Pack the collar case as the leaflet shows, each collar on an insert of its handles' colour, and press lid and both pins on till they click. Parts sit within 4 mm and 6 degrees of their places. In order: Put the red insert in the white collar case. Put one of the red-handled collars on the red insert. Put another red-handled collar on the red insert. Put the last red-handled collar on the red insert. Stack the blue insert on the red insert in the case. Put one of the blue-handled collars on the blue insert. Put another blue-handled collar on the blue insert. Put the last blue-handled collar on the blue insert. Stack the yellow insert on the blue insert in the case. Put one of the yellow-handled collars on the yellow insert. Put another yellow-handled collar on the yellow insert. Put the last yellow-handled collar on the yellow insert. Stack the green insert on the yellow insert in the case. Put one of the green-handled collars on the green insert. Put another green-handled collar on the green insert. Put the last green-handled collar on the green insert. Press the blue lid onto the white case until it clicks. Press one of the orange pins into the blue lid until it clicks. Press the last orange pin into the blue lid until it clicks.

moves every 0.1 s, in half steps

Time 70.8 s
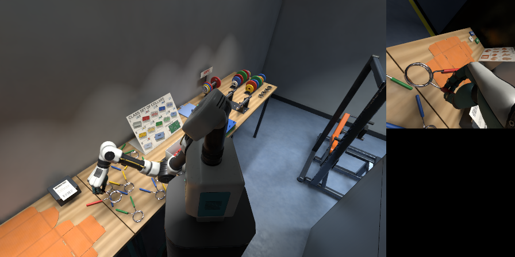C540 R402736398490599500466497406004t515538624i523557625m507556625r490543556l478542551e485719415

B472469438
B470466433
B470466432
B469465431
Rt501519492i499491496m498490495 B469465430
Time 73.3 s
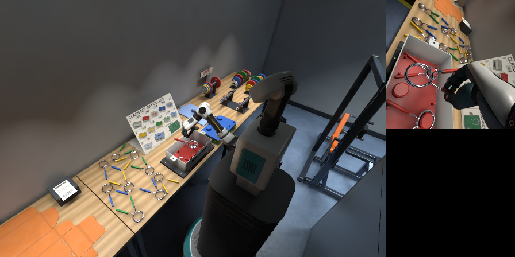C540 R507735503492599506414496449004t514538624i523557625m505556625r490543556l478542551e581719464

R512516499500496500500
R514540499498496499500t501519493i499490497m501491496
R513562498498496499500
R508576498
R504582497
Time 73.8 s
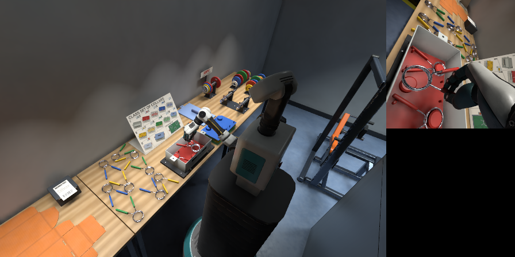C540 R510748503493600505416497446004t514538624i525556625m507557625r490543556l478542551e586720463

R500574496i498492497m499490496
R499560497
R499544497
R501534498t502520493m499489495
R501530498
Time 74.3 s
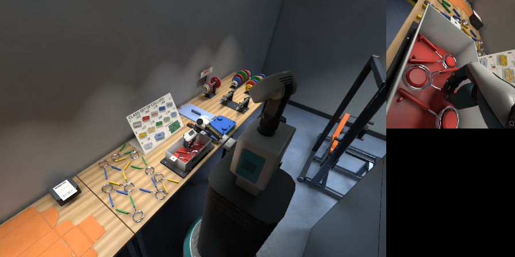C540 R509764503492600505416496446003t514538624i525556625m507557626r490543556l478542551e587722460

R501528498
R498520499
R498512499
R499504497
hold
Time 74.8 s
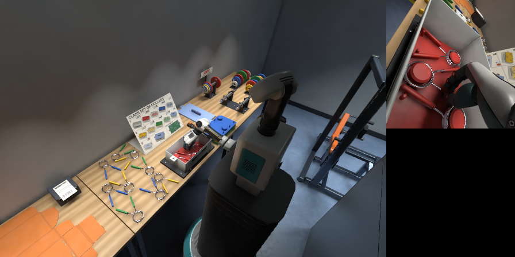C540 R509769503492600505416496446004t515537625i525556625m507556625r490543556l478542551e586722460

hold
hold
R499498497t501511497i499496499m499495498
Rt500501500i500499500m500499500
Rt500498500i500502500m500502500
R501498498502498501500t500496500i500504500m500504500
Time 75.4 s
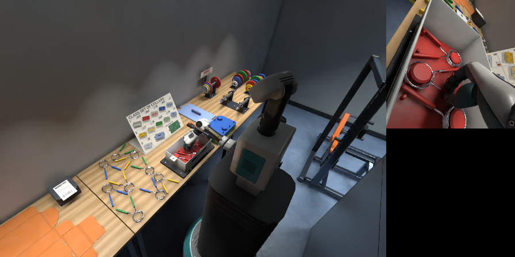C540 R509769503492600505416496446007t515535625i525557625m507557626r490543556l478542551e586722459

R500498500t500493499i500508499m500508499r500499502l500499501
R500496500i500506500r500497503l500499504
R499486497t500497499i499504500m500504500r500498506l500499503
R499470497m499501500r500499504l501499505
R499440497r500500503l500500503
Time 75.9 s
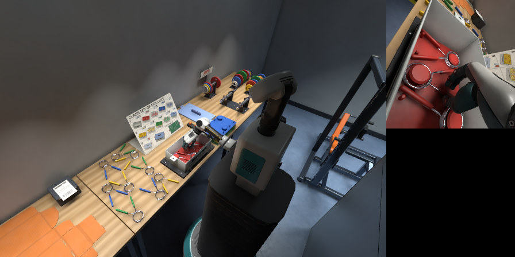C540 R509766503492599506416496445020t515530624i524564625m507565625r490540562l479540556e586722460

R501408498r500500502l500500503
R501384498r500500502l500500502
R501374498r500500502
R499394497r500500502
R499420497r500500502l500499501
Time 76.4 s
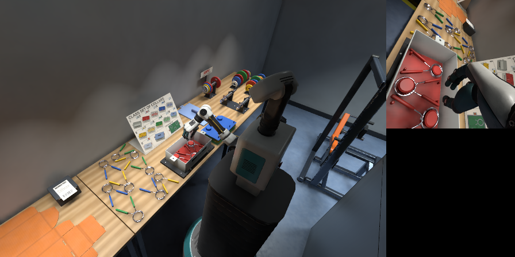C540 R509739503492599506416496445020t515530624i524564625m506564625r490540565l478540559e585720465

R499458497499500497500
Rl501499501
hold
hold
hold
R519496510t500487500i500513500m500513500
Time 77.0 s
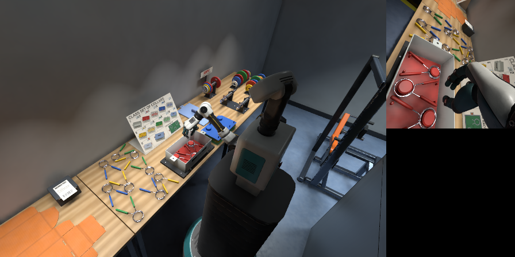C540 R509735503493600506416497445020t515530624i524564625m506564625r490540566l479539560e584719466

R541496529498498499500t500481500i500519500m500518500
R572496552m500516500
R593498568496496500500t500491500
R603496575496496500500
R604496576496496498500
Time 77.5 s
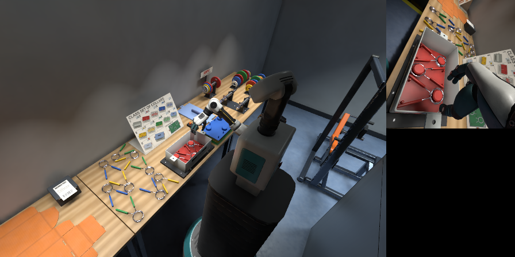C540 R528735517493600503418496443057t515511624i524583625m506583625r490540566l479539560e607711483

R603496575496496498500
R603498575496496498500
R603498575496498498500
R604498576497498496500
R603496575497496496500
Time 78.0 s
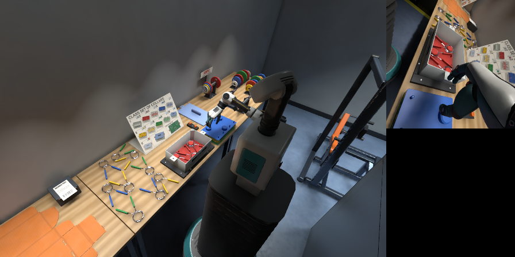C540 R555735537495600500419496441057t515510624i524583625m506583625r490540566l479539560e629692497

R602498577497496496500
R596504572496496498500
R584514563
R556542539499498497500
R529566518
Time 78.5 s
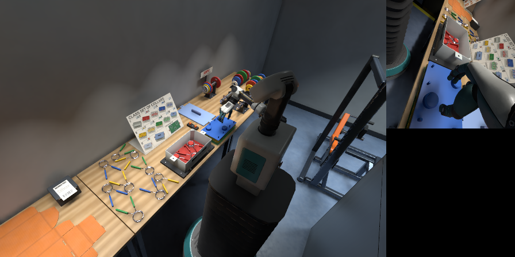C540 R576738554496600498421495439057t515510624i524583625m506583625r490540566l479539560e629685501

R508570502
R499552497
R497528496
hold
hold
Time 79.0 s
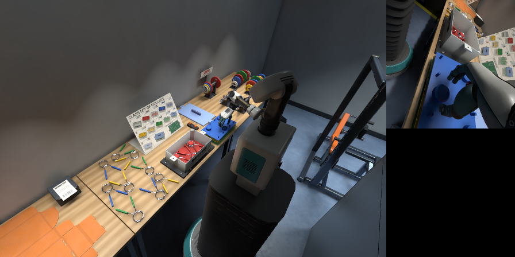C540 R578751555497600498421496439057t515510624i524583625m506583625r490540566l479539560e623690500

hold
hold
R500502496
R503508495
R503518495
R501524494
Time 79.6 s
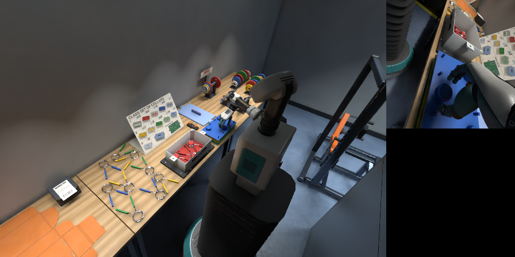C540 R579755555497600498421496439057t515510624i524583625m506583625r490540566l479539560e622691500

R498522495
R500516496
R499506497500500500500
hold
hold
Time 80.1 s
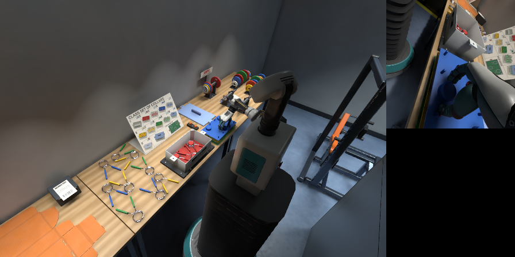C540 R579758555497600498421496439057t515510624i524583625m506583625r490540566l479539560e619693499

Rt500507500i500494500m500494500
Rt500513500i500488500m500488500
Ri500488500m500488500
Rt500511500i500488500m500488500
Rt500499500i500499500m500499500
Rt501514497i499494498m500495497r500500499l500501499
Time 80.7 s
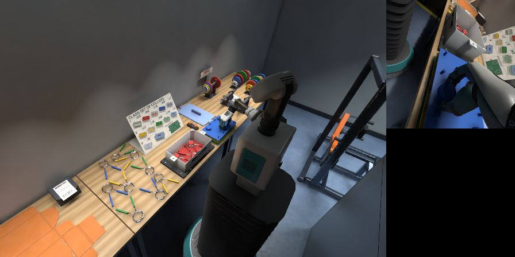C540 R579758555497600498421496439039t515518625i524572626m506571626r490540566l479539560e619693499

Rt503530491i498487496m500489495r500500497l500500497
Rt504539486i498481495m499482493
Rr500500497l501500497
Rt505538486i497479494m499480493r500500497l501501497
hold
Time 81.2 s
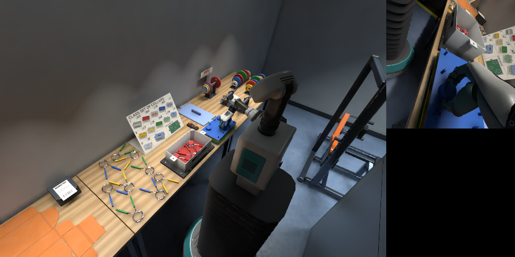C540 R579758555497600498421496439035t514522624i524573625m505572625r491540562l479539556e619693499

Ri497478494r500500497l500500498
Rr500500497l500500498
hold
R501492498
R501486498i497479494r499501498l500501498
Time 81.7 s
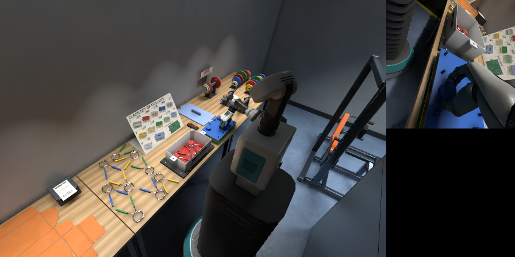C540 R579758555497600498421496439035t515521624i524572625m505571625r491540558l479540553e619693499

R499468497
R500446496
R500422496r500502499l500501499
R502406496
R497400494
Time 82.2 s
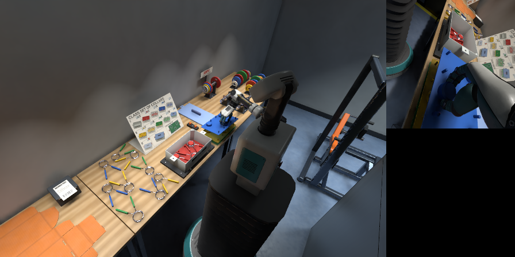C540 R579744555498600498421497439035t516521624i523572625m505571626r490542556l478541551e628687501

R490406488500502500500t502539485r500501500
R473426470500504500500
R449456448499508502500
R428478427499512502500
R416490416501514503500
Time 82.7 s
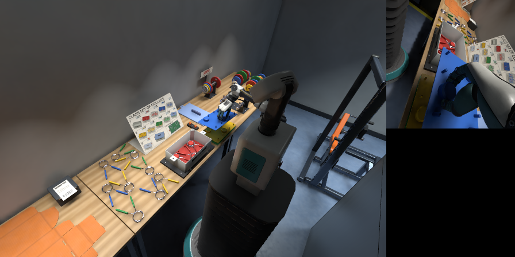C540 R569729546498600498418497443035t515521624i523572625m505571626r490543556l478542551e638679501

R412494414502512501500
R414496415500512500500
R422496426499512502500
R442496444501510503500
R465496468
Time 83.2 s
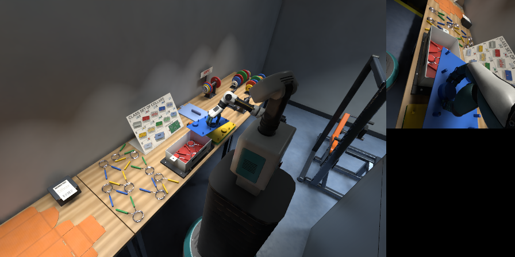C540 R550729527498600498412497452035t515521624i523572625m505571626r490543556l478542551e635689496

R483496484
hold
hold
B500501501
B498507506
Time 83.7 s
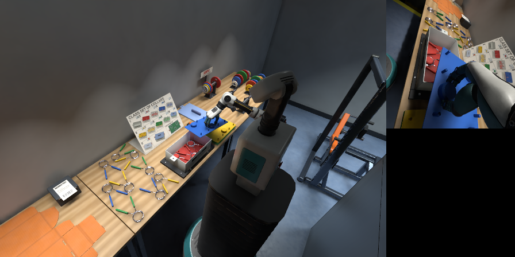C540 R548729525497600498412497453035t515521624i523572625m505571626r490543556l478542551e633692495

Rt502538485 B494519515
B489531525
B485540533
B484544536
B485543535
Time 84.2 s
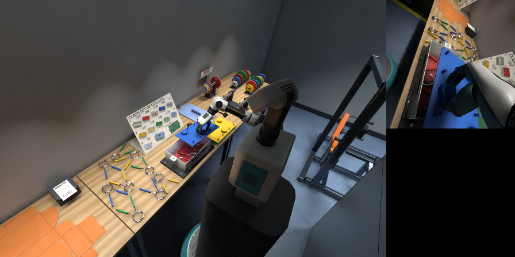C540 R530729503497600498417497444035t514521624i523572625m505571626r490543556l478542551e619692482

B487537530
B491527522
B495515513
hold
hold
